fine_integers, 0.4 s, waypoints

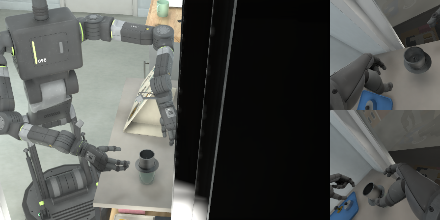R 614 100 168, 6 94 -34, 100 -7 0, 77, tips 15 1 124, 24 92 125, 7 93 125, -10 40 67, -21 39 60. L 601 306 172, 1 0 -100, -100 3 -1, 28, tips 15 -17 124, 15 -75 126, 6 -44 73, -10 -40 66, -22 -39 59. Base. Camera 1769 -350 1311, -70 38 -60, 46 89 3
61353,9983,16829,-15186,-14225,-10671,7707,1529,60,12427,2387,9250,12531,677,9283,12532,-984,4011,6657,-2146,3908,6014,60063,30599,17204,-21867,22499,-54,2761,1504,-1705,12433,1507,-7536,12552,638,-4396,7335,-1014,-4032,6558,-2151,-3885,5908,0,0,0

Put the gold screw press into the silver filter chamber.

61381,9923,16801,-15192,-14221,-10674,7694,1524,58,12425,2386,9167,12574,583,9236,12531,-995,4037,6577,-2112,3981,5960,58061,41123,15142,-24220,19992,-21,1922,1508,-2056,12426,1518,-7341,12556,641,-4377,7505,-1085,-4028,6500,-2066,-3885,5948,-1,2,-4
